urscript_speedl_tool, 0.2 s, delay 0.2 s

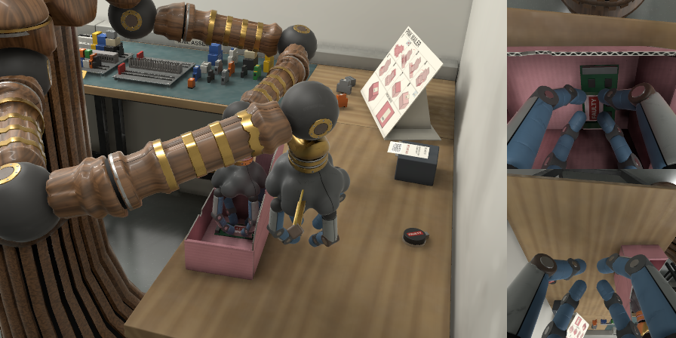R 107 591 853, 8 94 34, -54 -25 80, 30, tips 0 -25 179, 25 0 179, 0 25 179, -25 0 179. L -13 825 1199, 0 100 0, -53 0 85, 33, tips 0 27 179, 24 0 179, 0 -25 179, -26 0 177. Base. Camera 1707, 1 49 87, 100 -2 0

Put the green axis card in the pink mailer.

speedl(in_tool([0.000, 0.000, 0.000, 0.00, 0.00, 0.00]), a=5) # right
rq_move(217) # right
set_thumb([0.000, 0.000, 0.000]) # right
set_index([0.000, 0.000, 0.000]) # right
set_middle([0.000, 0.000, 0.000]) # right
set_ring([0.000, 0.000, 0.000]) # right
speedl(in_tool([0.003, 0.002, 0.017, 0.00, 0.00, 0.00]), a=5) # left
rq_move(203) # left
set_thumb([0.000, 0.048, 0.005]) # left
set_index([0.068, 0.000, 0.001]) # left
set_middle([0.001, -0.065, 0.002]) # left
set_ring([-0.041, 0.000, 0.003]) # left
set_base([0.000, 0.000, 0.00])
